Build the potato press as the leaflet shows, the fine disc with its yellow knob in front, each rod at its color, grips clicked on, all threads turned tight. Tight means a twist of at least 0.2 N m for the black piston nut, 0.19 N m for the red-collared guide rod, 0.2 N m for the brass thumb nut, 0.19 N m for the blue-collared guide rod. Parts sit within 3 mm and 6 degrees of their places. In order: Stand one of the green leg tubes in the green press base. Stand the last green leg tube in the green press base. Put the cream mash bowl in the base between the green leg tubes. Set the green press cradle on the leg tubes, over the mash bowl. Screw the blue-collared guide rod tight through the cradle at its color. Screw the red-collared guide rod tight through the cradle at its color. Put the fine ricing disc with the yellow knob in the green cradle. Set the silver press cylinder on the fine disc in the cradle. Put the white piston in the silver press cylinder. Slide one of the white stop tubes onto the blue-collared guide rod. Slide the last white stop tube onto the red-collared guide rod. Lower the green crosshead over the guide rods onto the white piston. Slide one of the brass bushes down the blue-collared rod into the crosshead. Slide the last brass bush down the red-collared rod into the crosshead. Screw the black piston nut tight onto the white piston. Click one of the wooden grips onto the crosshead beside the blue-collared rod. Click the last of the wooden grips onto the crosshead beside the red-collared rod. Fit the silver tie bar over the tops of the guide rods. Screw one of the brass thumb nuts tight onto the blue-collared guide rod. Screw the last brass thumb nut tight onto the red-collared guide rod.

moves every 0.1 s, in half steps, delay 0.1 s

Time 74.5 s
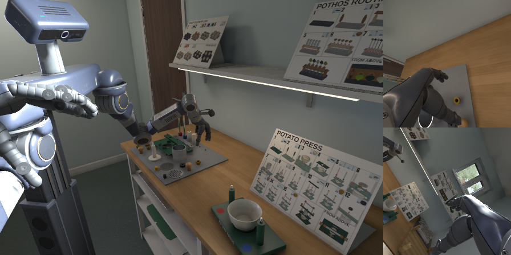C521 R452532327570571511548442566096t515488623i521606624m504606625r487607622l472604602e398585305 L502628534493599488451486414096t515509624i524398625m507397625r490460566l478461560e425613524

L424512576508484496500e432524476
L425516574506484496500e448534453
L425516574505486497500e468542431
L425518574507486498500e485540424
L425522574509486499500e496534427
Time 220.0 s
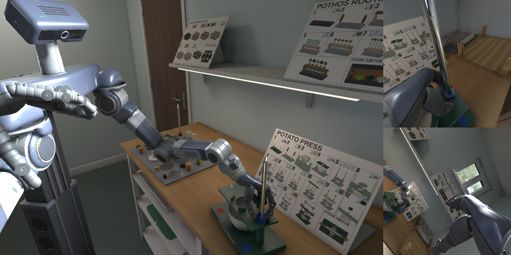C521 R452533326570571511548442566096t515488623i521606624m504606625r487607622l472604602e398585305 L547634399502589454400500494023t515472624i524432625m506436625r490460566l479461560e466613477

Lt501495499i500503500m500503499
Lt502480493i499511497m499511495r500499498l500499498
L497500501t503474490i498515496m499516493r500500497l501500497
Lr500500497l501500497
L497498501498504499500m499516493r500500497l501500497
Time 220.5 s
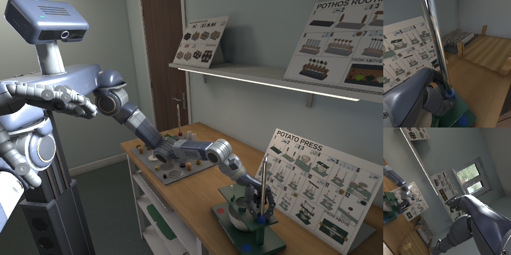C521 R452533326570571511548442566096t515488623i521606624m504606625r487607622l472604602e398585305 L547634399502589454400500495019t515469623i524434625m506436625r490460564l479461558e466613477

L499500502498522499500r500500497
L501500503500544500500r500500497l500500498
L504500501502556501500t503471488i498516495m500517492r500500497l500500498
L503500499499558502500t502467485i498518494m500518492l500500498
L501500496499558502500t500463482i498519493m500518492r500499498l500499498
